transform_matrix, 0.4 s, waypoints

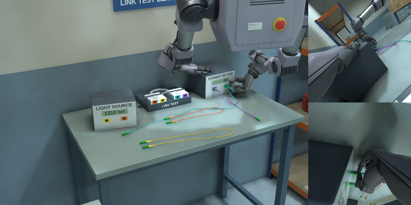R 514 -123 47, 14 98 -13, -18 -10 -98, 0, tips 16 35 108, 21 54 110, 5 45 62, -12 43 55, -28 40 51. L 572 34 75, 3 -41 -91, -3 91 -41, 29, tips 56 -104 74, 30 -143 97, 5 -153 102, -20 -145 98, -44 -122 85. Base. Camera -1243 591 789, 90 -16 -40, -18 -98 -3
right matrix: 0.973 -0.182 0.142 0.514 -0.162 -0.099 0.982 -0.123 -0.165 -0.978 -0.125 0.047; gripper: 0.000; thumb: 0.016 0.035 0.108; index: 0.021 0.054 0.110; middle: 0.005 0.045 0.062; ring: -0.012 0.043 0.055; little: -0.028 0.040 0.051
left matrix: -0.999 -0.028 0.032 0.572 -0.039 0.911 -0.410 0.034 -0.018 -0.411 -0.912 0.075; gripper: 0.029; thumb: 0.056 -0.104 0.074; index: 0.030 -0.143 0.097; middle: 0.005 -0.153 0.102; ring: -0.020 -0.145 0.098; little: -0.044 -0.122 0.085
base: 0.000 0.000 0.000

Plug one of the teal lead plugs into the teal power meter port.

right matrix: 0.972 -0.183 0.151 0.520 -0.170 -0.097 0.981 -0.121 -0.165 -0.978 -0.125 0.047; thumb: 0.017 0.045 0.104; index: 0.020 0.044 0.104; ring: -0.012 0.044 0.056
left matrix: -0.999 -0.042 0.016 0.566 -0.045 0.943 -0.331 0.037 -0.001 -0.331 -0.944 0.059; gripper: 0.014; thumb: 0.055 -0.105 0.074; index: 0.026 -0.127 0.112; middle: 0.004 -0.136 0.117; ring: -0.018 -0.142 0.101
